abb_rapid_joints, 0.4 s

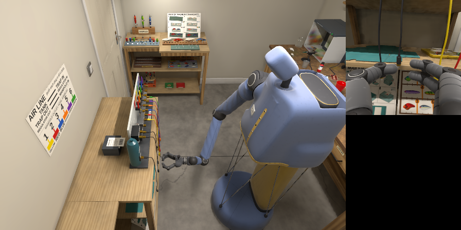R joints 17 27 -81 78 70 -12 130, 735 -145 516, 100 0 0, 0 -100 0, 26, tips 0 -25 158, 15 23 160, -15 23 160. Torso joints 651. Base. Camera 657 935 2076, -1 -73 -69, -100 1 0
MoveAbsJ [17.2,27.4,-80.7,78.5,69.8,-11.6,129.7], vmax, fine, tool0;
g_MoveTo 25.5;
Set_thumb [0.0,-24.7,158.4];
Set_index [15.2,23.2,159.8];
Set_middle [-15.2,23.5,160.0];
Set_torso [651.2];
Set_base [0.0,0.0,0.0];

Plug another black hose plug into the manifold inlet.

MoveAbsJ [19.6,25.8,-79.8,76.7,67.8,-12.6,129.7], vmax, fine, tool0;
g_MoveTo 25.6;
Set_thumb [0.0,-24.8,158.3];
Set_index [15.2,23.4,159.7];
Set_middle [-15.2,23.7,159.9];
Set_base [0.1,-0.1,0.0];
